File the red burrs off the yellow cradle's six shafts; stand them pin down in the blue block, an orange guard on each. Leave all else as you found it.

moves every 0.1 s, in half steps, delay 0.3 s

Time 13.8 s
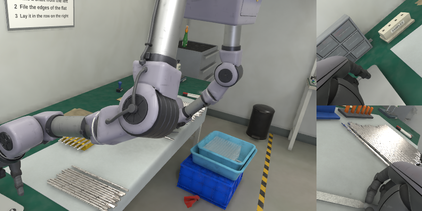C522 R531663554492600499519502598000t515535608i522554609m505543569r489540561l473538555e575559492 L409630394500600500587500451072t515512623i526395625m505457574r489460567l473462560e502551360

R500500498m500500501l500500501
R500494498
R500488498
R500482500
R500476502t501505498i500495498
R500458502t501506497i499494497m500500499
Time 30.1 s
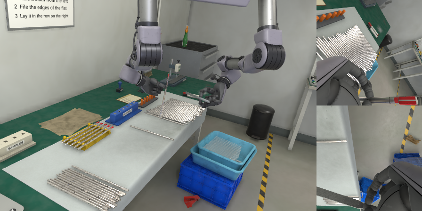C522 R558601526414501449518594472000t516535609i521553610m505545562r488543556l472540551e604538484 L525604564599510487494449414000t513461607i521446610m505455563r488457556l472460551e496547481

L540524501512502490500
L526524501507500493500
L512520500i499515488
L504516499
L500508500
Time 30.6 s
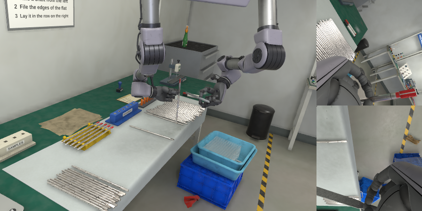C522 R558601526414501449518594472000t516535609i521553610m505545562r488543556l472540551e604538484 L541609565598494483482466408000t514461608i521446610m505455563r488457556l472460551e499548494

hold
hold
hold
R490500508500502500500t503514493i499488491 L498506498503498496500
R478498522500506500500t503517491i499485489 L497512495503494494500
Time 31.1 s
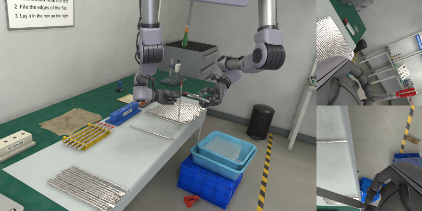C522 R558601526414501449518594472000t516535609i521553610m505545562r488543556l472540551e604538484 L543612565598493483482468407000t515462608i521446610m505455563r488457556l472460551e498548498

R458498541500510502500 L494518497501492494500
R447498556500510502500t504517490 L496520497501494496500
R449498566500508502500 L496518499
R459496568500504500500 L498512502
R469498557 L500508500
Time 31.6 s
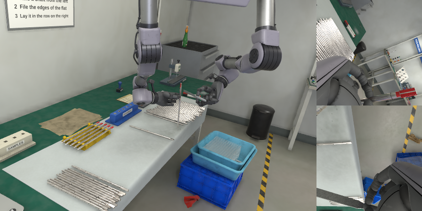C522 R554600531412501452516594471000t515536609i521553610m505545562r488543556l472540551e601539486 L542615565599490486484469406000t515462608i521446610m505455563r488457556l472460551e495548501

R475498546
R485498528
R491498519 L501506494
R497500508
hold
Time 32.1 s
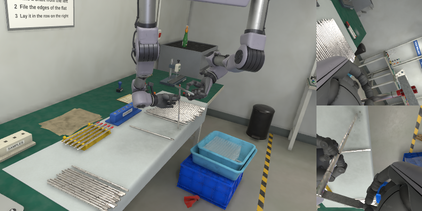C522 R543600547410500456514595471000t515536609i521553610m505545562r488543556l472540551e592545499 L542617565599490487485470406000t516462608i521446610m505455563r488457556l472460551e493548505

hold
R496500509506508503500
R494498521511516508500
R499498526509512508500 L501506496
R508498522
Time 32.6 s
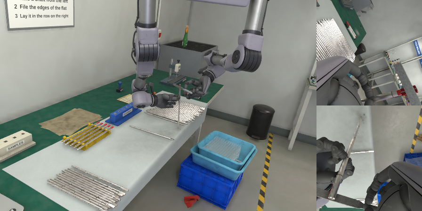C522 R542600549410500456515595471000t515536609i521553610m505545562r488543556l472540551e591545500 L542617565599490487485470406000t516462608i521446610m505455563r488457556l472460551e493548505

R521496496
R533496463
R541498444
R535500451
R510500490
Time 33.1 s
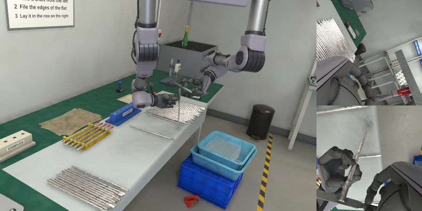C522 R543599553408498462509596475000t515535609i521553610m505545562r488543556l472540551e596545500 L542617565599490487485470406000t517462608i521446610m505455563r488457556l472460551e493548505

R481500529
R462500554
R465502549
R494500509
R524498470
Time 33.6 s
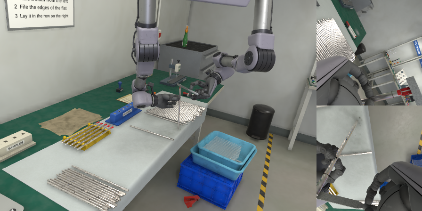C522 R547599547408498462509596475000t515535609i521553610m505545562r488543556l472540551e600543495 L542617565599490487485470406000t517462608i521446610m505455563r488457556l472460551e493548505

R540498446
R535500451
R508504489498502502500 Lt503486493
R480512531497502504500
R466514555497500506500
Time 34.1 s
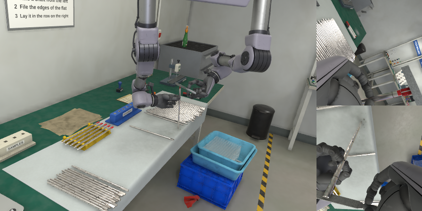C522 R547599547408499462509596475000t515535609i521553610m505545562r488543556l472540551e600543495 L542617565599490487485470406000t517462608i521446610m505455563r488457556l472460551e493548505

R469514549497500506500
R494508511497500504500
R522502469
R541500444
R537498452
